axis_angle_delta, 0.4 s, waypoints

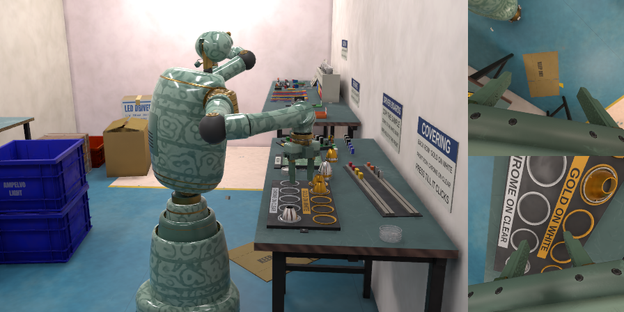R 263 -549 98, -1 -1 -100, 99 11 -1, 57. L 289 543 272, 0 0 -100, 0 100 0, 110. Base. Camera -404 -1831 564, 31 91 -26, 94 -33 -2

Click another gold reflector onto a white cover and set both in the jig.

right position: 9.5 11.1 0.1; rotation: 0.03 0.00 1.00 10.6
left position: 0.0 0.0 0.0
base: 0.0 0.0 0.0
